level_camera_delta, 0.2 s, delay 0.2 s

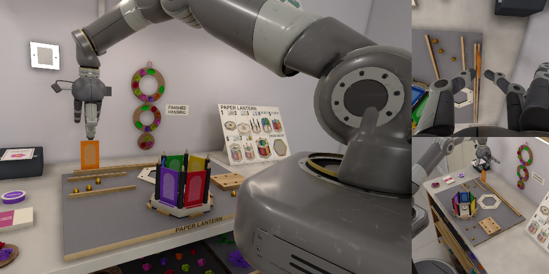R -370 188 777, -3 100 5, -51 -5 86, 17, tips 0 -21 176, 30 122 159, 0 19 178, -30 121 160. Base. Camera 351, 2 21 98, 100 -10 0

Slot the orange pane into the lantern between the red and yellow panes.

R500508500500500500499t500502500i500503497m500499500r500504496 B500500500
